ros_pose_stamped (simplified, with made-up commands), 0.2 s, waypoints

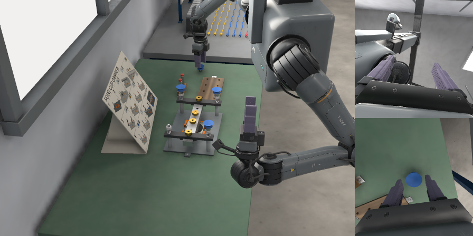R 198 -793 54, 0 0 -100, -51 -86 0, 54. L 175 294 479, -10 -30 95, 20 93 32, 94. Base. Camera 433 1377 1191, -4 -83 -56, -100 7 -4
right_pose: {position: {x: 0.1981, y: -0.7928, z: 0.0536}, orientation: {x: 0.965, y: -0.264, z: 0.000, w: 0.001}}
right_gripper: {position: 0.0543}
left_pose: {position: {x: 0.1755, y: 0.2935, z: 0.4787}, orientation: {x: 0.159, y: -0.033, z: -0.105, w: 0.981}}
left_gripper: {position: 0.0940}
base: {forward: 0.0000, left: 0.0000, turn_left: 0.000}

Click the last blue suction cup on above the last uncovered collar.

right_pose: {position: {x: 0.1982, y: -0.7929, z: 0.0501}, orientation: {x: 0.965, y: -0.264, z: 0.000, w: 0.001}}
base: {forward: -0.0001, left: 0.0001, turn_left: 0.000}
